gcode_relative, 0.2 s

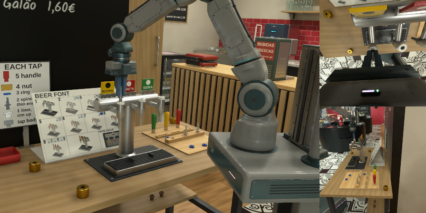R 484 -272 316, -1 0 -100, -86 -50 0, 10. Base. Camera 531 971 581, -15 -96 -24, -99 14 6

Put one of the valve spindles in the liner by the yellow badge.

G91 G1 X-0.1 Y-0.1 Z-5.4 A0.0 B0.0 C0.0 S0.2
